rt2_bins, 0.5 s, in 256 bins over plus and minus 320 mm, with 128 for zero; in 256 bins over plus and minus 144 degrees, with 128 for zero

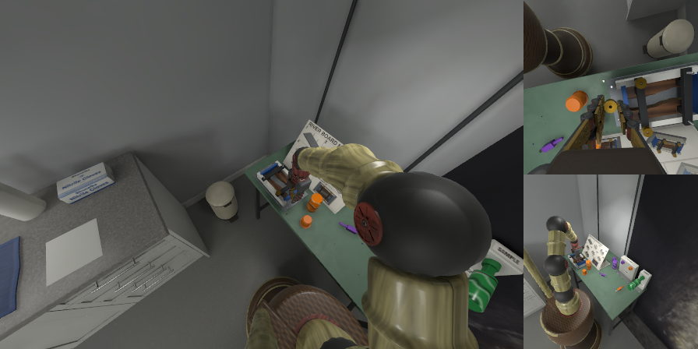R 403 379 133, 0 -2 -100, 34 94 -2, 25. Base. Camera 27 244 878, 41 37 -83, 67 -74 0

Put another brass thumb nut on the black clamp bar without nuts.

0 162 171 131 128 128 163 255 128 128 128
